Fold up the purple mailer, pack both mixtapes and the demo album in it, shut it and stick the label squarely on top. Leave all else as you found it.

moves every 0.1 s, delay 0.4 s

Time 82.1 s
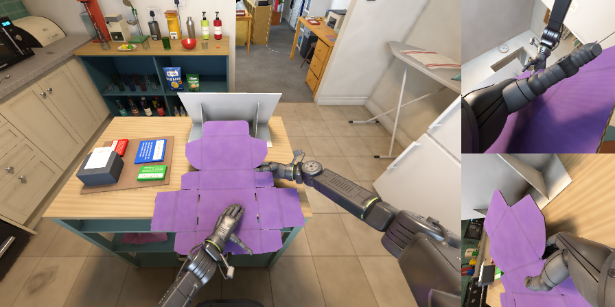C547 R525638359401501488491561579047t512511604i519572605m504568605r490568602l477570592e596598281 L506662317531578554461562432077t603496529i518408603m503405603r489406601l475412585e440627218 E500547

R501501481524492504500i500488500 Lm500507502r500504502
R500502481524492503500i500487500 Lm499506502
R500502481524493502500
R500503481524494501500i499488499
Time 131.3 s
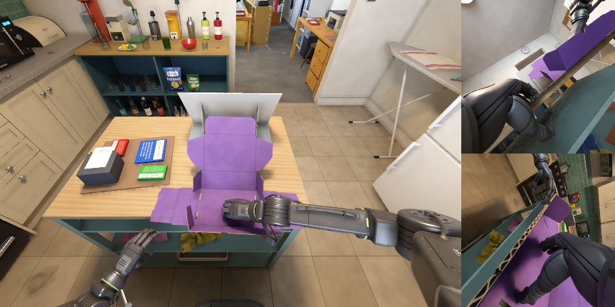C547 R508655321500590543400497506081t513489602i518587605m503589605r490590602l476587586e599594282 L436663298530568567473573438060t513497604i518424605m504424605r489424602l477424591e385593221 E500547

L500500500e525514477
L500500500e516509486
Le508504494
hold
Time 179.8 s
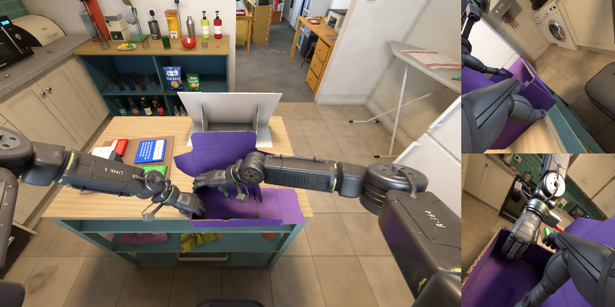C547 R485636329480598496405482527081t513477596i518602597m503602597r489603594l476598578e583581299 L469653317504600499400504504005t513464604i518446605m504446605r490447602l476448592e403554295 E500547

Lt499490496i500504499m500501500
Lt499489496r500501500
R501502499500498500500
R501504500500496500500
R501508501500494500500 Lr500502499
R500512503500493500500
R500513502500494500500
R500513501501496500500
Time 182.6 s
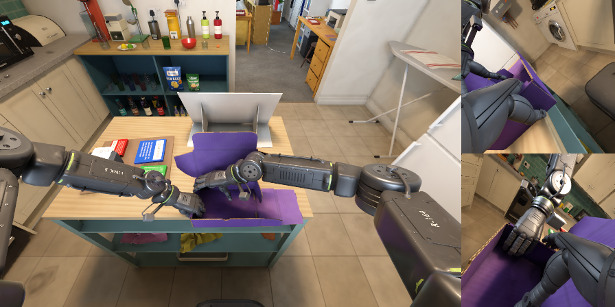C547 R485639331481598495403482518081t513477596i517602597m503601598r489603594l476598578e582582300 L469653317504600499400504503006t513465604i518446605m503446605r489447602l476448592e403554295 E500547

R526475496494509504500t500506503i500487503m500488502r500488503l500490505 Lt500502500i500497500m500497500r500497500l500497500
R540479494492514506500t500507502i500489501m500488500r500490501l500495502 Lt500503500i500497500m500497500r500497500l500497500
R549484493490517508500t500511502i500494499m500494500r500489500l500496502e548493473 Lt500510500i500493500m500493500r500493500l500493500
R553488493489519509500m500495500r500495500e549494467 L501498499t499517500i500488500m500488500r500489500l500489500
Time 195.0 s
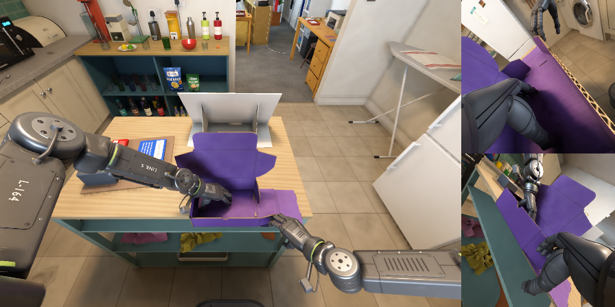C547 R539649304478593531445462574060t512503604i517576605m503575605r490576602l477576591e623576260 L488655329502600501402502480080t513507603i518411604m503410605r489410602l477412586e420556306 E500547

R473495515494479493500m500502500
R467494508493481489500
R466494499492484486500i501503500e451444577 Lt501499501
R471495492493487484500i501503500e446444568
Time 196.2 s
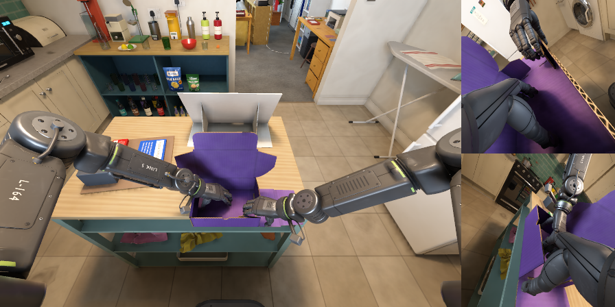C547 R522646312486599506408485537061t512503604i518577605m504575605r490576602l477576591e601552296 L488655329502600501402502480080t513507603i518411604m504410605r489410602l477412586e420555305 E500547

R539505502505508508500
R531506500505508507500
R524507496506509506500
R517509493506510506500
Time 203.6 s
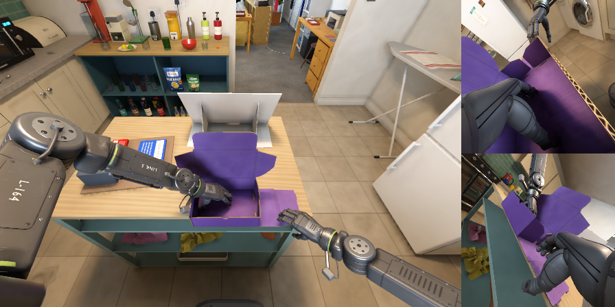C547 R549653309467587535434452558060t512503604i517576605m504575605r490576602l477576591e620592231 L488655329502600501402502480080t513507603i518411604m503410605r489410602l477412586e420556306 E500547

hold
hold
hold
hold
hold
hold
hold
hold
Lt500499500
hold
hold
hold
hold
hold
hold
hold
hold
hold
Lm498501501
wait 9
Lm499502501
hold
hold
R500499500499501501500
R501498501497502502500
R503496502493506504500
R505493504489509506500
R507490505486512508500
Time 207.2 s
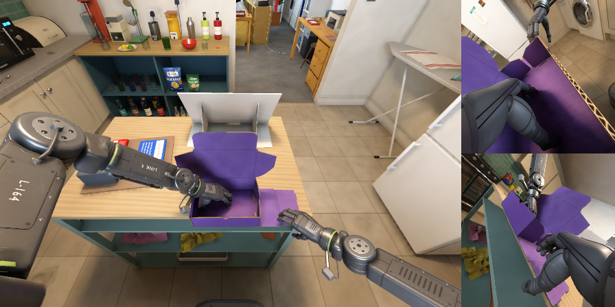C547 R549653309467587535434452558060t512503604i517576605m504575605r490576602l477576591e620592231 L488655329502600501402502480080t513507603i518411604m503410605r489410602l477412586e420556306 E500547

R508489505484514510500
R509489505483514510500
R509489505482515510500
R509489505482514510500e510471521
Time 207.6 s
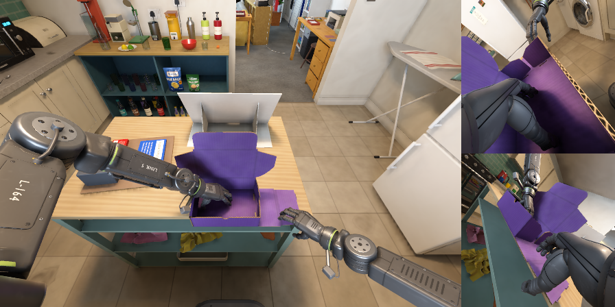C547 R549652310465588532439453564060t512503604i517576605m504575605r490576602l477576591e622589233 L488655329502600501402502480080t513507603i518411604m503410605r489410602l477412586e420556306 E500547

R509489505482515510500e508473519 Lm499502502
R508489505483514511500e507474517
R506489505483514511500
R498491506484513513500
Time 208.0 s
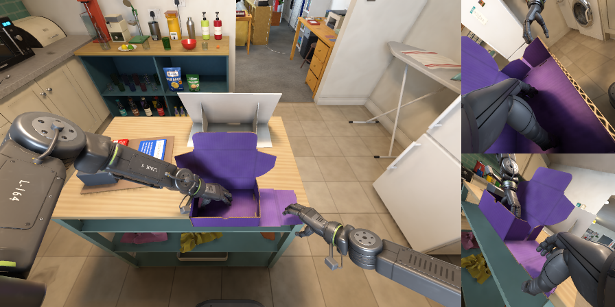C547 R552649311459589521456461581060t512503604i517576605m504575605r490576602l477576591e625581239 L488655329502600501402502480080t513507603i518411604m503410605r489410602l477412586e420556306 E500547

R487494509485511515500e498498517
R475497511486509517500e494509520
R467498513488508519500e491515523
R462499514488508519500e488521523
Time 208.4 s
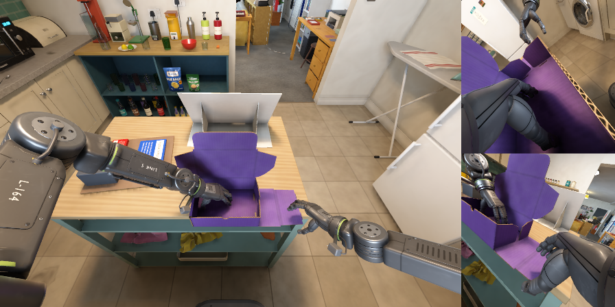C547 R554645313451587510474475593060t512503604i517576605m504575605r490576602l477576591e628573245 L488655329502600501402502480080t513507603i518411604m504410605r489410602l477412586e420556306 E500547

R461500515489508519500e486522524 Lm498502502
R462500522491506516500e484521529
R464501530494505512500e481516537
R463501529497504507500e479512541
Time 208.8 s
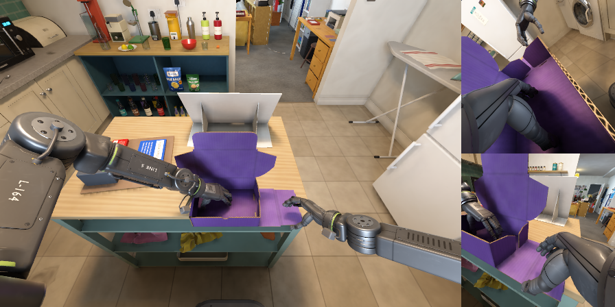C547 R548643316436577503489488599060t512503604i517576605m504575605r490576602l477576591e626574251 L488655329502600501402502480080t513507603i518411604m504410605r489410602l477412586e419556306 E500547

R460501521498504503500e478507541
R457500514499506500500e476506540
R457500512500509499500e473508538
R459500515500511499500i501500501e471511535
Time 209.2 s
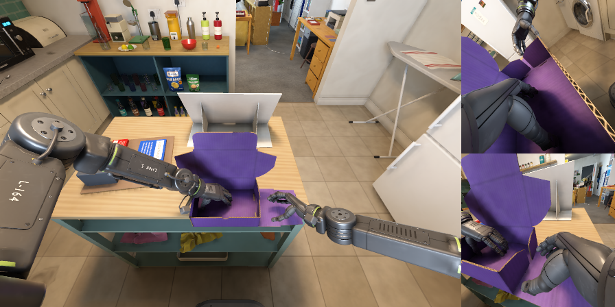C547 R535643322423563500498498600060t512503604i517576605m504575605r490576602l477576591e621581260 L488655329502600501402503480080t513507603i518411604m503410605r489410602l477412586e419556306 E500547

R465501520501511500500e471512530 Lm499501501
R475501520500509500500e476510523
R485501517t501499500
R493500510500503500500m500501500
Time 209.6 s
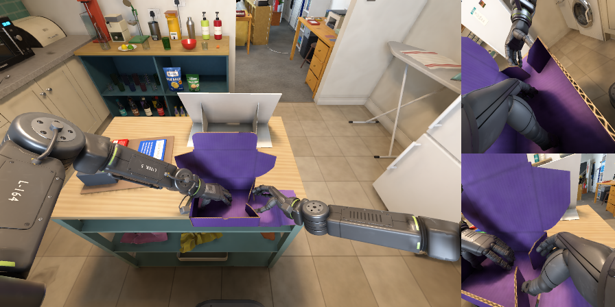C547 R521643329421561504505500600060t512503604i517576605m504575605r490576602l477576591e613583273 L488655329503600501402503480080t513507603i518411604m503410606r489410602l477412586e419556305 E500547

hold
R501498499
R503495494500499500500m500504500
R509489487500496500500
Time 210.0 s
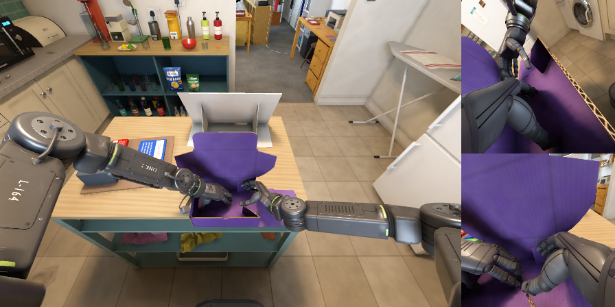C547 R512643334422561512515500599059t512503604i518576606m503575605r490576602l477576591e605587281 L488654329502600501402503480080t513507603i518411604m503410605r489410602l477412586e420556305 E500547

R515481480500494500500m500503500
R525476478500492500500 Lm499502501
R534474478500492500500m501500500
R546480483500493500500m500499500
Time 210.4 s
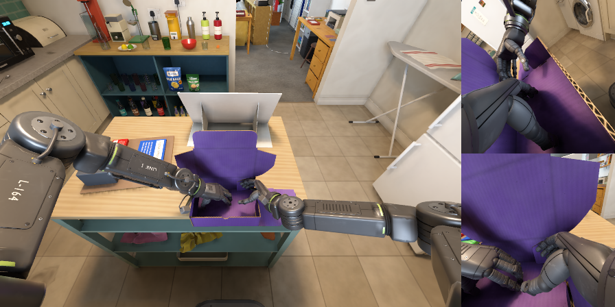C547 R511643335422561513517500599060t513503604i518576606m503574605r490576602l477576591e605587282 L488654329502600501402502480080t513507603i518411604m503410605r489410602l477412586e420556306 E500547

R557488486500494500500
R560497487502494498500
R557502485504494495500 Lm500502501
R546507482507493490500
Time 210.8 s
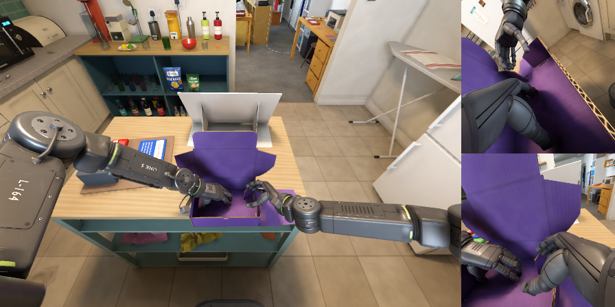C547 R517637330422562509511500599061t513503604i518576606m503577605r490576602l477576591e613579276 L488654329502600501402502480080t513507603i518411604m503410605r489410602l477412586e420555305 E500547

R535510479510493486500
R526513477513493483500
R522514475514494481500
R522514475515494481500 Lm500502502
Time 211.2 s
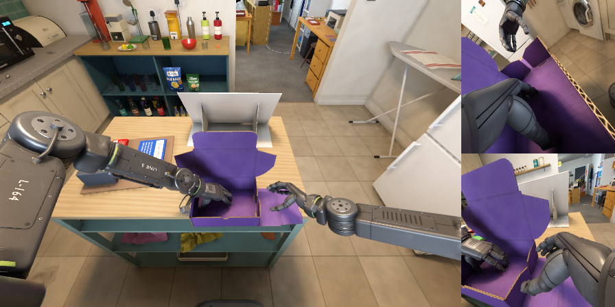C547 R537633324423563504503497600061t513503604i518576606m503576605r490576602l477576591e624571262 L488654329502600501402502480080t513507603i518411604m503410605r489410602l477412586e420555306 E500547

R521514474515494481500
R520516475515494482500
R517518477516496483500
R511522480518498486500
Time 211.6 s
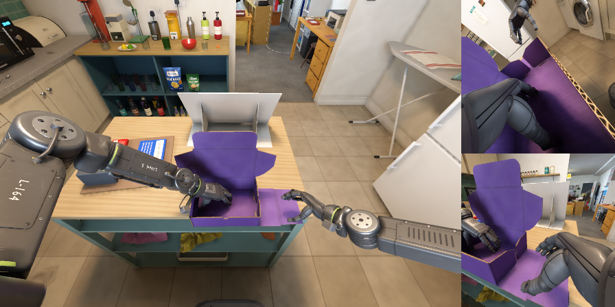C547 R548638317434575508494484599061t513503604i518576606m503576605r490576602l477576591e627568253 L488654329502600501402502480080t513507603i518411604m503410605r489410602l477412586e420555306 E500547

R506525482521500488500 Lt499500500
R502528483522501491500
R499529483523502492500
R499529484523502493500
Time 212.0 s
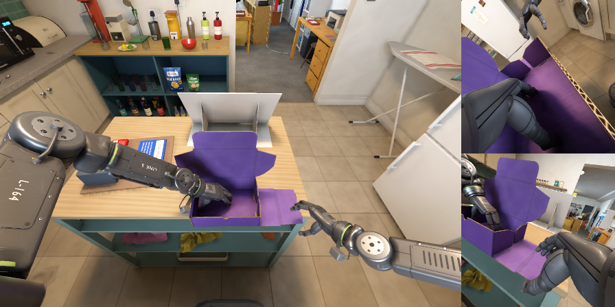C547 R555643309451585519483469594061t513503604i518576606m503576605r490576602l477576591e629566247 L488654329502600501402502480080t513507603i518411604m503410605r489410602l477412586e420556306 E500547

R498530484523502492500
R499529485522502492500
R499527486520502493500
R499520489516502495500
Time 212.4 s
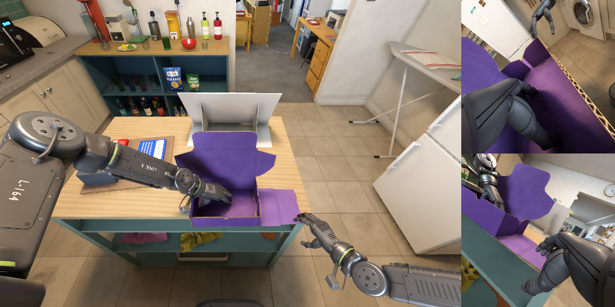C547 R558651305460584537479452585061t513503604i518576606m503576605r490576602l477576591e627574248 L488654329502600501402502480080t513507603i518411604m503410605r489410602l477412586e420556306 E500547

R499512493510501497500
R499506497505501498500
hold
hold
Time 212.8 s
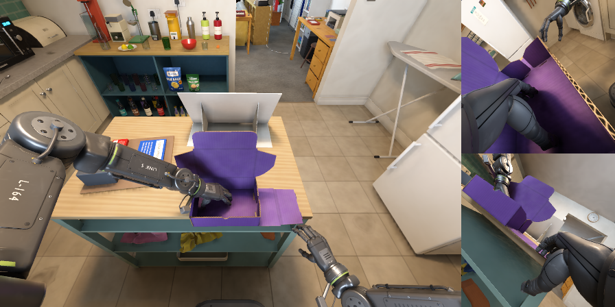C547 R558661300469573561475431568061t513503604i518576606m503576605r490576602l477576591e622586249 L488654329502600501402502480080t513507603i518411604m503410605r489410602l477412586e420556306 E500547

hold
hold
hold
hold
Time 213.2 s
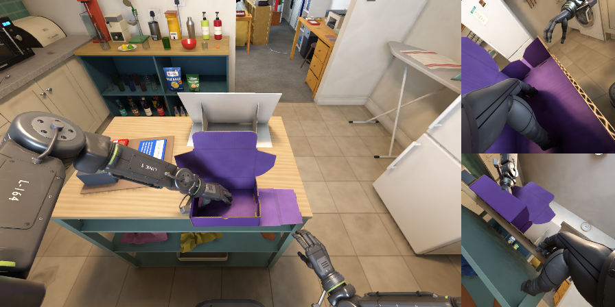C547 R558664299472567568474426562061t513503604i518576606m503576605r490576602l477576591e619591249 L488654329502600501402502480080t513507603i518411604m503410605r489410602l477412586e420556306 E500547

hold
hold
hold
hold
hold
Lt499499500
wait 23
Lt498499500
hold
hold
hold
hold
hold
hold
Lm500503501
hold
hold
hold
Lt499499500
hold
hold
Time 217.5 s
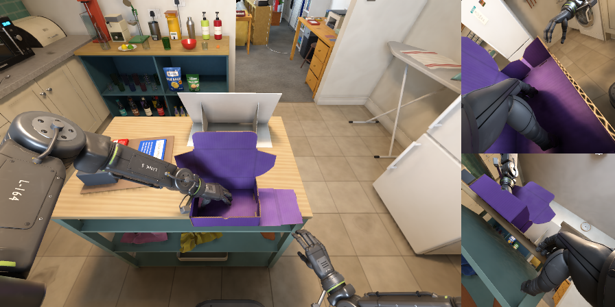C547 R558664299472567568474426562061t513503604i518576606m503576605r490576602l477576591e619591249 L488654329502600501402502480080t513507603i518411604m503410605r489410602l477412586e420556306 E500547

hold
hold
hold
Lm501503502
hold
hold
Lm500503502
hold
hold
Lm500503502
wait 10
R500506500
R500515501
R500527506
R500533512
R500525521
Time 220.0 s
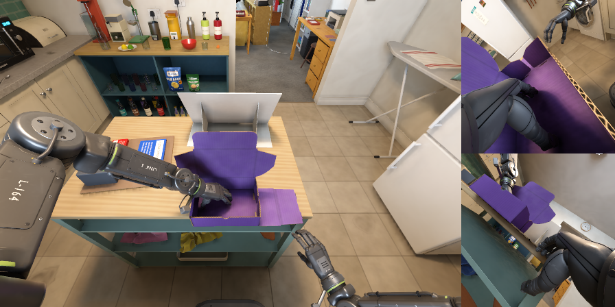C547 R558664299472567568474426562061t513503604i518576606m503576605r490576602l477576591e619591249 L488654329502600501402502480080t513507602i518411604m504410605r489410602l477412586e420556306 E500547

R501509526499499500500
R503486524499496500500
R506468518499492499500
R507460513499487499500
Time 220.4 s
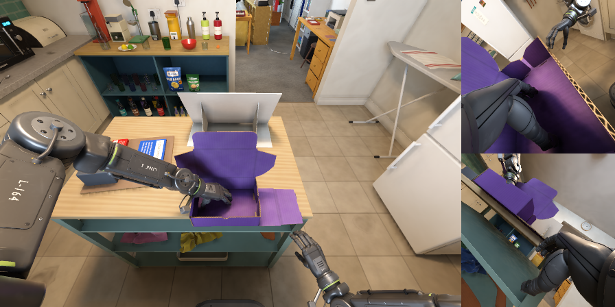C547 R558673301471567568474426562061t513503604i518576606m503576605r490576602l477576591e616596250 L488654329502600501402503480080t513507602i518411604m503410605r489410602l477412586e420556306 E500547

R506458512499482499500
R503460513498478499500 Lt499500500m500504501
R500461513498476498500
R496462513497475498500
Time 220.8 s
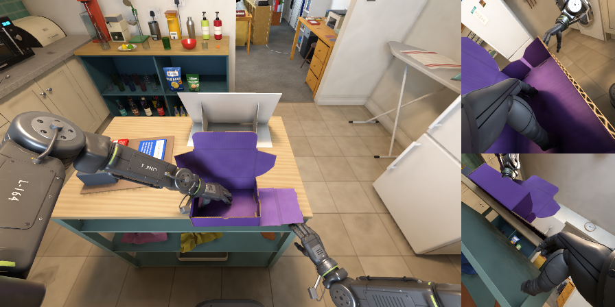C547 R559669309468568566470427561060t513503604i518576606m503576605r490576602l477576591e616595253 L488654329502600501402503480080t513507602i518411604m503410605r489410602l477412586e420556306 E500547

R493463511497475497500e510467506 Lm502504502
R489464510496475496500e507471508
R486465509496475496500e504474512
R481466509497476496500
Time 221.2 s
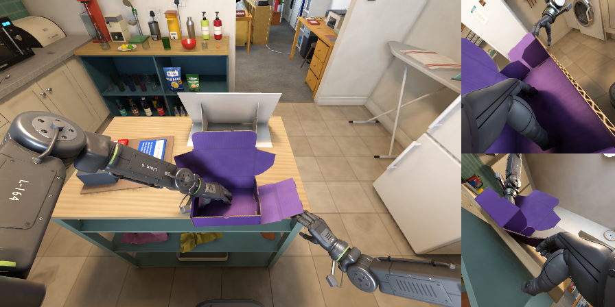C547 R559655312455570555455428553060t513503604i518576606m503575605r490576602l477576591e623582253 L488654329502600501402502479080t513507603i518411604m502410605r489410602l477412586e420556306 E500547

R477468508497476495500 Lm503505502
R471470507497476495500m501501500
R467472506497476494500
R459475505498478494500i500501499
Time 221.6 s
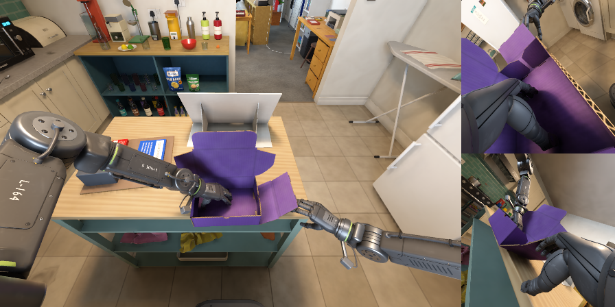C547 R555644315444574538439433541060t513503604i518576606m503575605r490576602l477576591e626572255 L488655329502600501402502479080t513507603i518411604m502410605r489410602l477412586e420556306 E500547

R452479505498480493500
R446488504498483493500i500502499 Lm503505502
R445498504499486494500i500503499m499500500
R449515502499490496500i500504500
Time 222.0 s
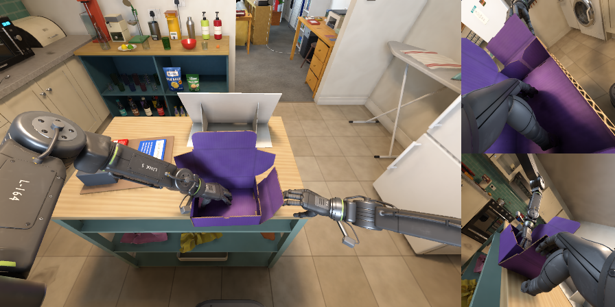C547 R546634317441578520426438524060t513503604i518574606m504576605r490576602l477576591e625566261 L488655329502600501402502479080t514507603i518411604m503410605r489410602l477412586e420556305 E500547

R458530501500493498500
R472542501500495499500i500506500
R486545501500495498500
R496536500500496498500i500499500 Lt498500500m503506501
